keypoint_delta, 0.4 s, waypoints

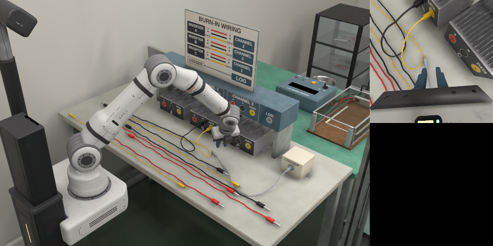R 153 1097 1582, -10 91 41, 97 0 25, 22. Camera 1173, 0 53 85, 100 1 0

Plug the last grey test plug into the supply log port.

R485523513491500495490500501
